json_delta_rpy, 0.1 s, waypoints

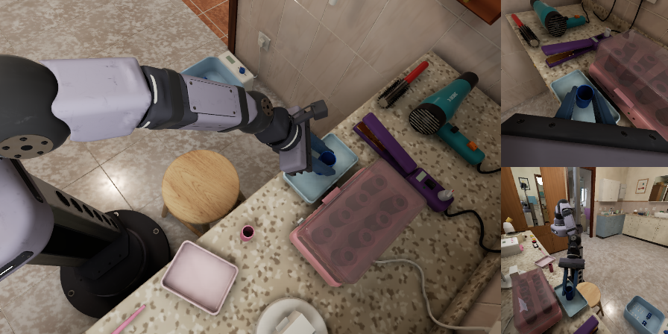R 338 670 42, 49 53 -69, 74 -68 0, 36. Camera 371 328 637, -22 30 -93, 65 75 9

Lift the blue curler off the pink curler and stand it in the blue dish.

{"arm": {"position": {"x": 0.2, "y": 0.2, "z": 0.1}, "grip": 0.45}}
